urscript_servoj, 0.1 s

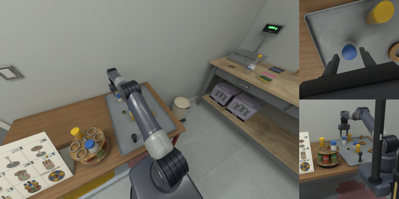R joints -6 71 25 0 79 0, 744 70 96, 9 1 -100, 10 -100 0, 56. Torso joints 500. Base. Camera 15 118 708, 63 -31 -71, -45 -89 0
servoj([-0.1009, 1.2406, 0.4289, -0.0006, 1.3832, 0.0027])
rq_move(124)
set_torso([0.500])
set_base([0.000, 0.000, 0.0000])

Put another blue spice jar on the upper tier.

servoj([-0.1003, 1.2619, 0.4466, -0.0005, 1.3430, 0.0022])
